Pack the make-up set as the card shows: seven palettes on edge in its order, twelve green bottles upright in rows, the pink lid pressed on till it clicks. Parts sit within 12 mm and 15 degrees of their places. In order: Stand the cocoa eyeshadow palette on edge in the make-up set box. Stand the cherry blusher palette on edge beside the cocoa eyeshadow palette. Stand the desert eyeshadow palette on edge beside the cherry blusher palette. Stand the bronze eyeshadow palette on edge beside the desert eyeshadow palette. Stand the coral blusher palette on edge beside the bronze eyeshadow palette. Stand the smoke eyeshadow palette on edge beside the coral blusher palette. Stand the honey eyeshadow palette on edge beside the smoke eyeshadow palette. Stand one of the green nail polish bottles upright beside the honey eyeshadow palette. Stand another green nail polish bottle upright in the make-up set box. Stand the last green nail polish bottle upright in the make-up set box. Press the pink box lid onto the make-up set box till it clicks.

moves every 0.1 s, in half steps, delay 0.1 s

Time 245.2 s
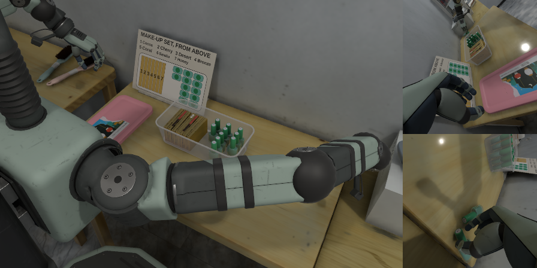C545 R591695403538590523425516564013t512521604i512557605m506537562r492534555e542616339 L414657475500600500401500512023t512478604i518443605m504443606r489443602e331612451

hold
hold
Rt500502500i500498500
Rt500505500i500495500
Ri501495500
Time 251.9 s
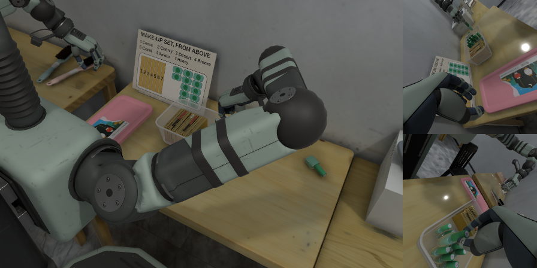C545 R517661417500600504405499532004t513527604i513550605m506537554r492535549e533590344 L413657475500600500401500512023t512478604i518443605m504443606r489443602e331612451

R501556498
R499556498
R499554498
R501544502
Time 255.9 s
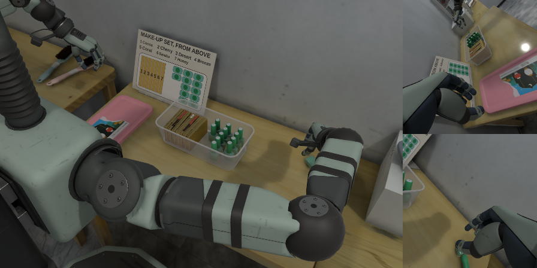C545 R569674408479595523534485593012t512522604i513557606m505536562r492534555e538615314 L414657475500600500401500512023t512478604i518443605m504443606r489443602e331612451

R561520485498562514500
R548530487498562514500
R534540490498564514500
R516548494498564514500
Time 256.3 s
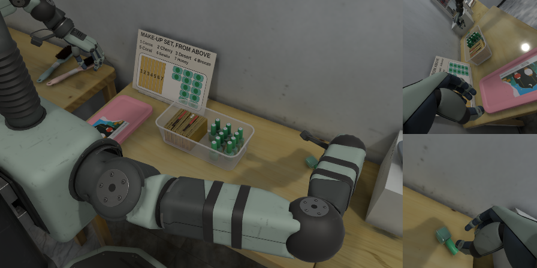C545 R582679405482594530574493567012t512522604i513557606m505536562r492534555e538616315 L414657475500600500401500512023t512478604i518443605m504443606r489443602e331612451

R503548497498558512500
R498530499500536506500
R498510499
R496500499500502500500
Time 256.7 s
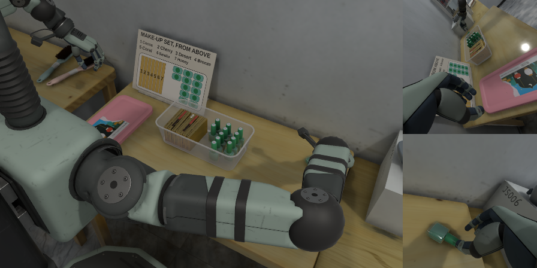C545 R583688405486593535593500538012t512522604i513557606m505536562r492534555e540616319 L414657475500600500401500512023t512478604i518443605m504443606r489443602e331612451

hold
hold
hold
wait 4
R500512500500494500500
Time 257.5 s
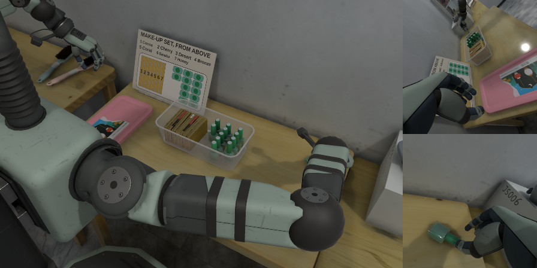C545 R583688405486593535593500538012t512522604i513557606m505536562r492534555e540616319 L414657475500600500401500512023t512478604i518443605m504443606r489443602e331612451

R500526500500488500500e504516507
R500532500500488500500e503514509
R502528501500492500500e504508514
R500524500
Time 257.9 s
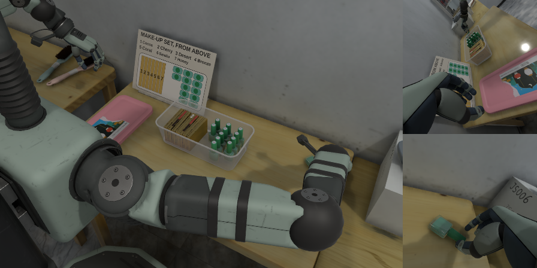C545 R583693405483593534590500544012t512522604i513557606m505536562r492534555e540618320 L414657475500600500401500512023t512478604i518443605m504443606r489443602e331612451

R498520499
R498512499
hold
hold
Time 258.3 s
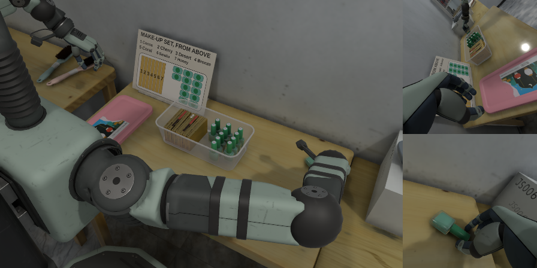C545 R583697405483593534589500545012t512522604i513557606m505536562r492534555e541619322 L414657475500600500401500512023t512478604i518443605m504443606r489443602e331612451

hold
Rt500503500i500495500
Rt500505500i500493500
hold
Rt500504500i501493500
Rt501500500
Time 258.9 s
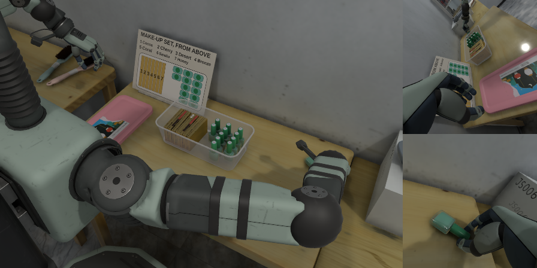C545 R583697405483593534589500545006t512525604i513552606m505536562r492534555e541619322 L414657475500600500401500512023t512478604i518443605m504443606r489443602e331612451

Rt500501500i500497499m500500499
Rr500500499
Ri500499499
Rm500500499
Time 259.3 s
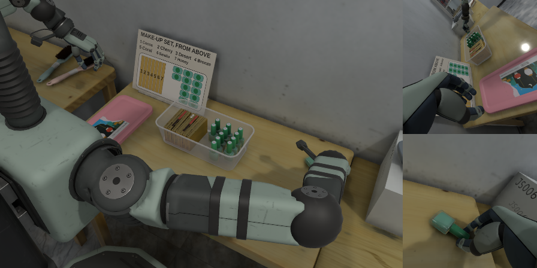C545 R583697405483593534589500545006t513524605i513549606m505536562r492534555e541619322 L414657475500600500401500512023t512478604i518443605m504443606r489443602e331612451

hold
hold
R495480503
R493464508
R491456516
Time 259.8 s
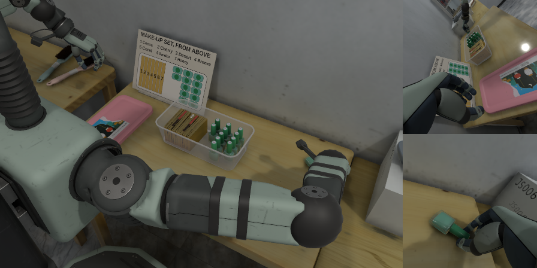C545 R583696405483593533589500545006t512525605i513550606m505536561r492534554e540619321 L414657475500600500401500512023t512478604i518443605m504443606r489443602e331612451

R487456521
R483460528
R483468530
R488482519
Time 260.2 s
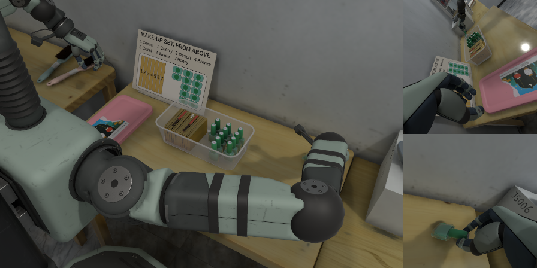C545 R581687410483593534589500545006t512525605i513550606m505536561r492534554e540615323 L414657475500600500401500512023t512478604i518443605m504443606r489443602e331612451

hold
hold
hold
R501496498t501506498i501495498m500500499r500500499
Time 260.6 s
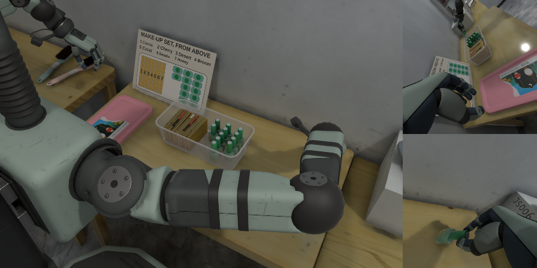C545 R579685413483593533589500545006t512525605i513550606m505536561r492534554e541614324 L414657475500600500401500512023t512478604i518443605m504443606r489443602e331612451

R500490500t501507498i501494498m500500497r500500498
R498464499t501508498i501493498
R496440499501496498500m500500497r500500498
R499434498500478492500m500500497r500500498
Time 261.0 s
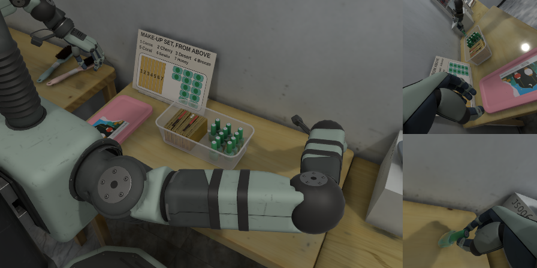C545 R579682413483593533589500545004t513526604i513549605m505537559r492534553e540613324 L414657475500600500401500512023t512478604i518443605m504443606r489443602e331612451

R498438499498456485500r500500498
R494442498497446482500
R485444500499446481500m500500499r500501498
R469452499499446481500
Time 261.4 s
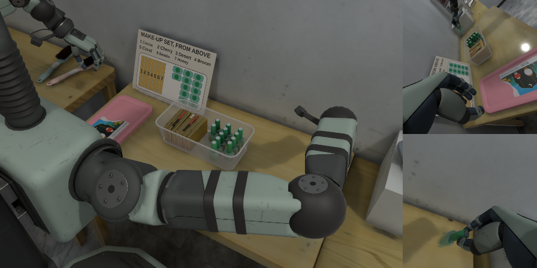C545 R579668413484595528573493567004t513526604i513549606m505537556r492534551e539610320 L414657475500600500401500512023t512478604i518443605m504443606r489443602e331612451

R454462499499446481500
R437476500499446481500
R425486500499446481500
R419492499499446481500e498508487
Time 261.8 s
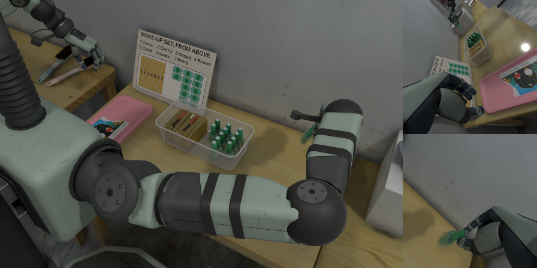C545 R570660413488597522539484591004t513526604i513549606m505537556r492535549e538609317 L414657475500600500401500512023t512478604i518443605m504443606r489443602e331612451

R417494498499446481500
R416496500498446480500
R418496500498446480500t501508498i501493498m500501499
R419496499499446481500t501507498
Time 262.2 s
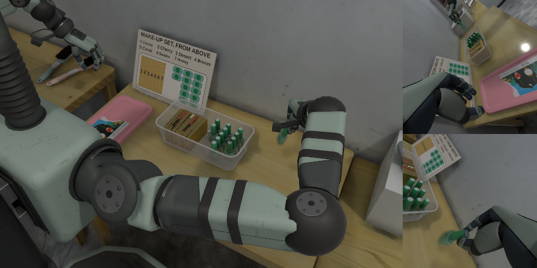C545 R552659413494598518497482598004t513526604i513549606m505537556r492535549e537609314 L414657475500600500401500512023t512478604i518443605m504443606r489443602e331612451

R417496498499446481500
R417494498499446481500
R417494498499446483500
R421496499497446482500
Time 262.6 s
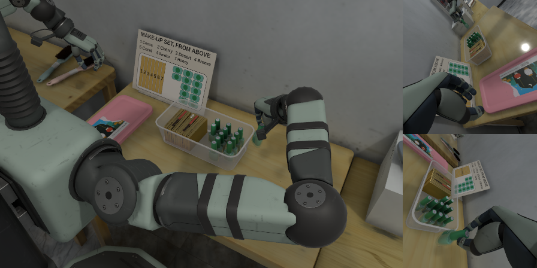C545 R535658412502599517455486588004t513526604i513549606m505538555r492535549e537606316 L414657475500600500401500512023t512478604i518443605m504443606r489443602e331612451

R425498500498446480500
R432504498499446481500
R440508497499450483500
R465506498499468489500e501488525
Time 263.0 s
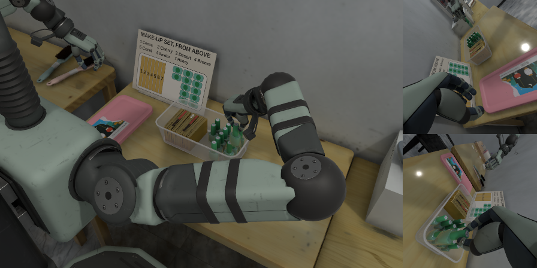C545 R519658413510598518422496563004t513526604i513549606m505538555r492535549e536599322 L414657475500600500401500512023t512478604i518443605m504443606r489443602e331612451

R488502498
hold
hold
hold
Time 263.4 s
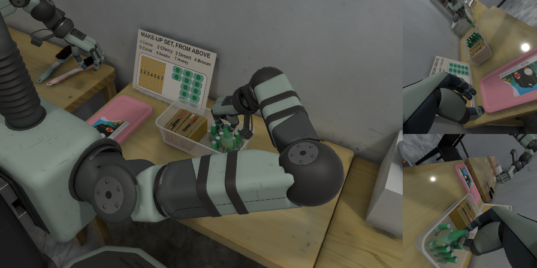C545 R514659412512597519414500551004t513526604i513549606m505538555r492535549e536598326 L414657475500600500401500512023t512478604i518443605m504443606r489443602e331612451

hold
hold
hold
R504516501502502509500
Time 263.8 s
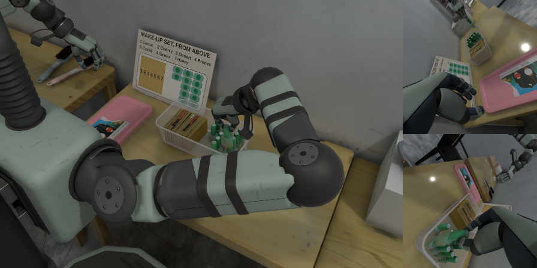C545 R514659412511598519414500551004t513526604i513549606m505538555r492535549e536598326 L414657475500600500401500512023t512478604i518443605m504443606r489443602e331612451

R505536506502504515500
R503552503500504513500
R502558501
R500560500
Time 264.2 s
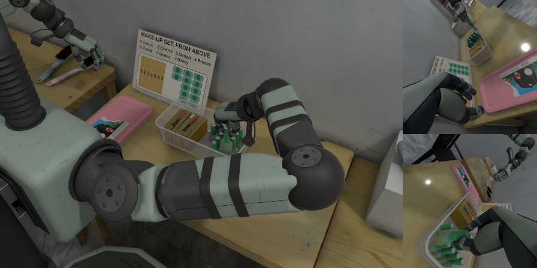C545 R515666413504598519416493553004t513526604i513549606m505538555r492535549e538602326 L414657475500600500401500512023t512478604i518443605m504443606r489443602e331612451

R498556499
R498544499
R499530504
R499520502
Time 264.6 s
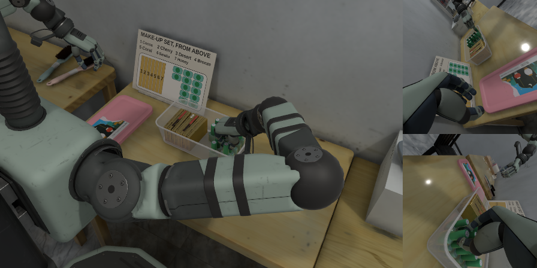C545 R515678414504598519416493554004t513526604i513549606m505538555r492535549e539605329 L414657475500600500401500512023t512478604i518443605m504443606r489443602e331612451

R500514500
hold
hold
hold
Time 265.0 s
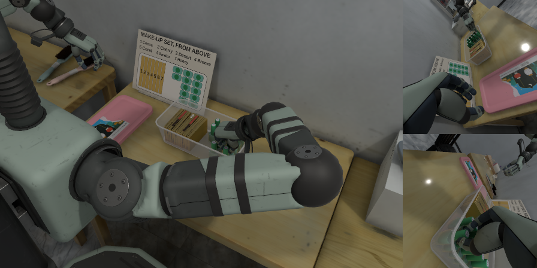C545 R515682414504598519416493554004t513526604i513549606m505538555r492535549e540606331 L414657475500600500401500512023t512478604i518443605m504443606r489443602e331612451

hold
hold
hold
Rt500504499i501497499
Rt501500500i500499500
